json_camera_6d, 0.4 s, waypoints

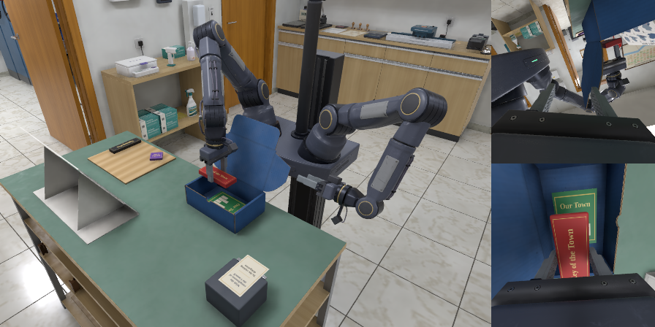R -101 40 1170, -1 85 53, -66 40 -64, 54. L 204 51 1110, -76 -35 56, -59 0 -81, 64. Base. Camera 770, 0 -85 -53
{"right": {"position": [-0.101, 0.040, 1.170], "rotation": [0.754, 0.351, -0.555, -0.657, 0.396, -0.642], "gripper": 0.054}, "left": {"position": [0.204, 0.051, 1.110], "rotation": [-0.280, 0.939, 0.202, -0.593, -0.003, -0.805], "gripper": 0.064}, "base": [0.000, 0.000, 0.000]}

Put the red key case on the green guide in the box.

{"right": {"position": [-0.087, 0.056, 1.155], "rotation": [0.754, 0.352, -0.555, -0.657, 0.395, -0.642], "gripper": 0.044}, "left": {"position": [0.203, 0.050, 1.110], "rotation": [-0.279, 0.939, 0.202, -0.593, -0.003, -0.805], "gripper": 0.064}, "base": [0.000, 0.000, 0.000]}
